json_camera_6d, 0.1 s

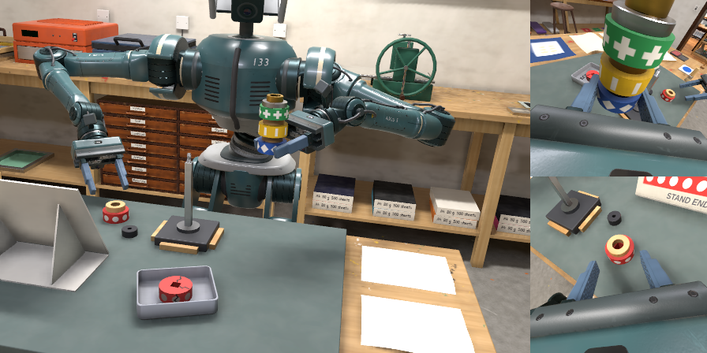R -356 21 1198, 39 82 -41, -85 14 -52, 63. L 9 -58 1027, -80 39 -45, -58 -32 75, 55. Base. Camera 546, 6 -93 -35
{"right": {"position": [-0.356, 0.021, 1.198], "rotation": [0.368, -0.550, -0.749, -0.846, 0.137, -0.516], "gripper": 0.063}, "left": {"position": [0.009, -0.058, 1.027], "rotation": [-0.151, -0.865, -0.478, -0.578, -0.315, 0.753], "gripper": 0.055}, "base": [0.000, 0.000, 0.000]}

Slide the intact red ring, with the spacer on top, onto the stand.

{"right": {"position": [-0.349, 0.037, 1.189], "rotation": [0.368, -0.551, -0.749, -0.846, 0.137, -0.516], "gripper": 0.068}, "left": {"position": [0.009, -0.059, 1.027], "rotation": [-0.149, -0.866, -0.477, -0.578, -0.315, 0.753], "gripper": 0.045}, "base": [0.000, 0.000, 0.000]}
